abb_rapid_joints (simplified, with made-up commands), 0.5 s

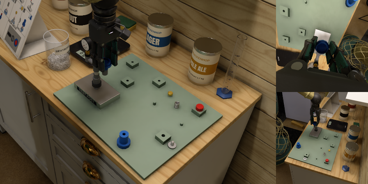R joints 152 21 8 101 -28 -56 -68, 736 -324 181, 0 -1 -100, -99 14 0, 38. Torso joints 593. Camera 122 -903 827, 60 43 -68, 63 -78 6
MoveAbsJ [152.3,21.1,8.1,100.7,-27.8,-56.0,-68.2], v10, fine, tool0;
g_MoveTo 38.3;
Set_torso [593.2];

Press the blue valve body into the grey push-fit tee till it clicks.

MoveAbsJ [152.4,21.5,8.3,100.7,-27.6,-55.9,-68.4], v10, fine, tool0;
g_MoveTo 55.4;
Set_torso [594.0];
